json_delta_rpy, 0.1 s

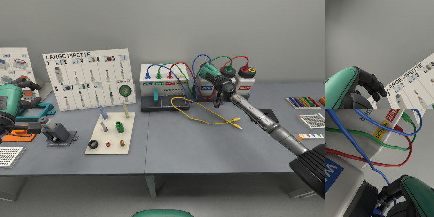R 740 -238 207, 93 -38 -3, 38 92 7, 6, tips 13 36 124, 24 58 126, 6 56 126, -10 43 56, -22 42 51. L 471 455 254, 81 17 -57, -55 -12 -82, 23, tips 15 -28 124, 24 -65 125, 7 -66 125, -10 -41 66, -22 -40 59. Base. Head 0 43. Camera 105 4 567, 69 0 -73, 0 -100 0

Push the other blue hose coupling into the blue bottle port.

{"right": {"grip": 0.00}}
